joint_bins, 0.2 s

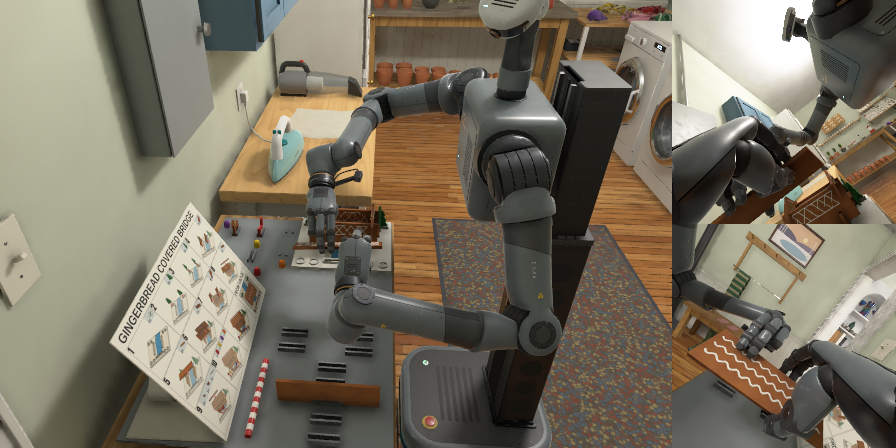R joints 60 43 -67 115 94 -30 -22, 454 152 956, -6 46 -89, -1 89 46, 59, tips 17 8 124, 27 83 125, 6 83 125, -13 40 67. L joints -13 28 16 117 135 -91 -71, 374 174 968, -1 -91 -42, -1 42 -91, 1, tips 17 -37 123, 24 -55 125, 6 -55 124, -14 -43 56. Torso joints 641. Base. Camera 347 1065 1638, 8 -82 -56, -100 -9 -1

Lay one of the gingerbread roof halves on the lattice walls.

128 128 128 128 128 128 128 152 128 128 128 128 126 128 128 128 128 128 128 128 128 128 128 128 128 128 128 0 126 141 133 129 119 132 128 122 131 128 128 128 128 128 128 128
